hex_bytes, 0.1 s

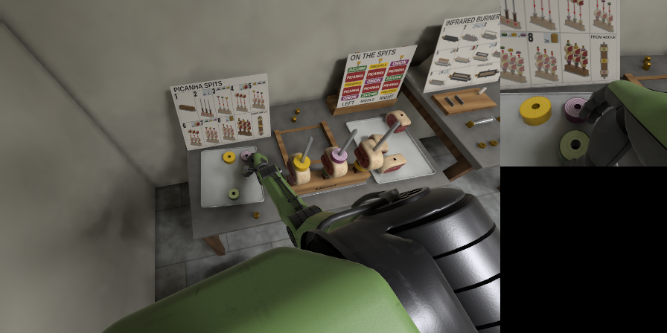R -7 846 479, -45 88 13, 27 0 96, 61, tips 15 9 124, 24 85 126, 6 85 125, -10 40 66. Base. Camera 894, 0 87 50, 100 0 0

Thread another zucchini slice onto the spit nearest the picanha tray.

7E97FF8578008008005CD800800800800800800800800800800800800800800800
